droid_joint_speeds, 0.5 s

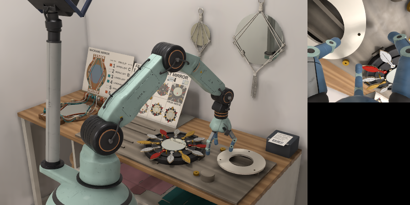R joints 17 38 87 3 47 -127, 519 -163 90, -1 0 -100, -31 95 0, 96, tips 0 -50 147, 63 36 147, -39 22 147. Torso joints 259. Base. Camera -857 -932 950, 71 59 -38, 64 -77 -2

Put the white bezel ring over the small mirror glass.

[0.03, 0.06, -0.03, 0.01, -0.04, -0.05, 0.44, 0.000, 0.008, -0.001, -0.025, -0.015, -0.002, -0.012, 0.006, 0.001, 0.000, 0.000, 0.000, 0.000]
